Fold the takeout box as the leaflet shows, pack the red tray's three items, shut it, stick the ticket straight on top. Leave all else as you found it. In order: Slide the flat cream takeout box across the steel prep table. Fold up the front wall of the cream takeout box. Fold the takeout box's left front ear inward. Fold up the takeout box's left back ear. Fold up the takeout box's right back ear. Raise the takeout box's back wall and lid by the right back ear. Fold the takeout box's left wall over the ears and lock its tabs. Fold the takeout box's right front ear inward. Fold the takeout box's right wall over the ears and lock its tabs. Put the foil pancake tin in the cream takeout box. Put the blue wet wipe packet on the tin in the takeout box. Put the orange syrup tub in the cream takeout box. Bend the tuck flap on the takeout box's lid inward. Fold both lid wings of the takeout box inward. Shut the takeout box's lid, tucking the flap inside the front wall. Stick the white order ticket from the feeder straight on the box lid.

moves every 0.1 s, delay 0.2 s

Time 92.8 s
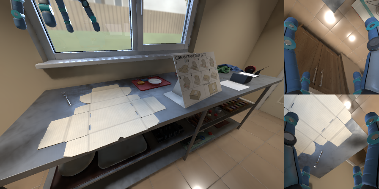C530 R455492319500600500408501462126t500427623i572500623m500572623r428500623e522463309 L372510260500600500593500538126t500573623i573500623m500427623r427500623e362471190 E478530

R500498499
hold
hold
hold
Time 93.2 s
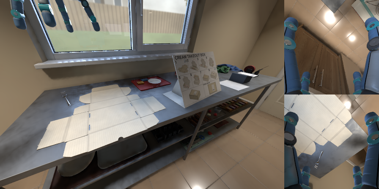C530 R455492319500600500408501462126t500427623i572500623m500572623r428500623e522463309 L372510260500600500593500538126t500573623i573500623m500427623r427500623e362471190 E478530

R507507509503493499500t500501501i499500501m500498501r501500501e509500506 L506502507503501493500t500499500i499500500m500501500r501500500 B500500500
R515515519506487498500t500506502i491500503m500491503r509500503e519496513 L512505515506501485500
R520519525507484498500t500503500i497500500m500497500r503500500e524496515 L516506522509501481500t500495502i492500503m500508503r508500503
R520521525507483498500t500508502i488500503m500488503r512500503e522500514 L518506527512501479500t500498500i498500500m500502500r502500500
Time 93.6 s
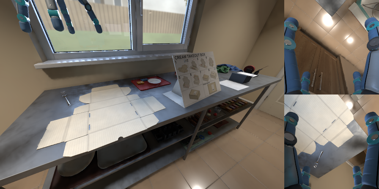C530 R457494322502600504411503455126t500428624i572500624m500572624r428500624e523463310 L374511263507600503593492537126t500572623i572500623m500428623r428500623e362472190 E478530

R520522526507483497500t500500499i502500498m500502498r498500498 L520506531514500477500t500494502i491500503m500509503r509500503
R519519526507482497500t500504501i493500501m500493501r507500501 L521501536516499476500t500499499i500500499m500500499r500500499
R520522526507482497500t500517502i475500502m500475502r525500502 L523500540518497475500t500493501i489500502m500511502r511500502
R520521526507483497500t500502498i500500498m500500498r500500498 L522497544520495474500t500501499i502500498m500498498r498500498
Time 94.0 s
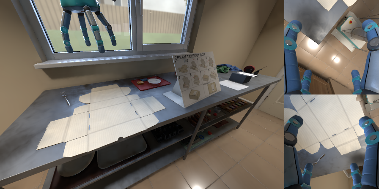C530 R465504333503599515425512435117t500434625i565500625m500564625r435500625e533463316 L382513276539590521584456531120t500567625i566500625m500434625r434500625e362481194 E478530

R520521526507483497500t500505500i493500500m500493500r507500500 L520494546520492473500t500495501i494500501m500506501r506500501
R520521526507483498500t500494497i511500496m500512496r489500496 L518491548520490472500t500487501i482500501m500518501r518500501
R520521526508483498500t500502499i498500499m500498499r502500499 L516490549520487472500t500498500i499500500m500501500r501500500
R520521526508483497500t500498498i507500498m500507498r493500498 L514489551520485472500t500493500i490500500m500510500r510500500
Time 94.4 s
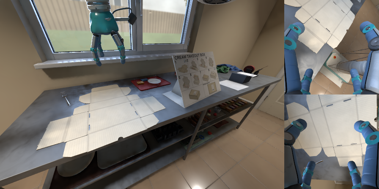C530 R474514346502597526446523419100t500441625i555500626m500555626r445500626e543468320 L392511297567557548556419518112t500563625i562500625m500438625r438500625e366496200 E478530

R520520525507483497500i504500499m500503499r496500499 L511489551517483473500t500507498i511500497m500489497r489500497
R521521526507483497500t500500499i502500499m500502499r498500499 L509490550514481473500t500503498i507500497m500493497r493500497
R521521526507482498500t500501500 L509493549512479474500
R521521526507482497500t500503500i498500499m500498499r502500499 L509496548509479475500t500499499
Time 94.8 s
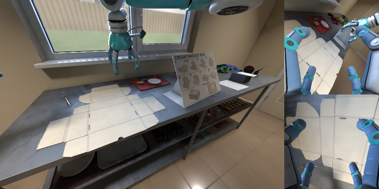C530 R483524357498593536470534411107t500440623i560500624m500560624r440500624e553473323 L397505320567511574514401501103t500560624i557500625m500443625r443500625e376514211 E478530

R520520526508483497500t500507501i495500501m500495501r505500501 L511499546504479477500i500500499m500500499r500500499
R520521526508483498500t500503500i498500500m500498500r502500500 L514502544501479478500t500498500i497500500m500503500r503500500
R521521525507483498500t500505501i491500501m500491501r509500501 L517506540498480481500
R521520525507483497500t500512500i479500499m500479499r521500499 L519508536494481484500t500497500i497500500m500503500r503500500
